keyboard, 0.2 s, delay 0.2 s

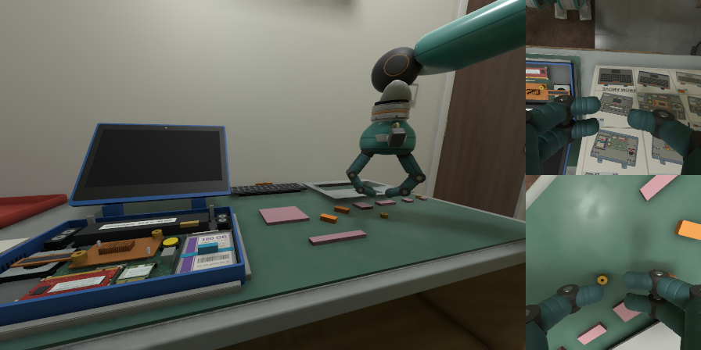R 238 107 344, 0 100 0, -93 0 37, 18, tips 0 -18 130, 12 17 131, -12 17 130. L -400 -86 84, -1 100 0, -97 -1 -25, 24, tips 0 22 129, 12 -20 131, -12 -20 130. Base. Camera 163, 0 18 98, 100 0 0

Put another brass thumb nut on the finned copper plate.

R> f2 L> x1
